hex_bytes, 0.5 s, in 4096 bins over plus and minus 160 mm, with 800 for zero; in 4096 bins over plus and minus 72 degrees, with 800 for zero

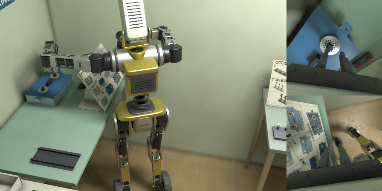R -147 1083 1750, 0 100 0, 98 0 -18, 26. L -625 1171 1816, -1 100 2, 95 0 32, 32. Base. Camera 2105, -1 61 79, 100 1 0

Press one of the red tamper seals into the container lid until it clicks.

800800800800800800C4053FCD58897F97F071AB4F800800800
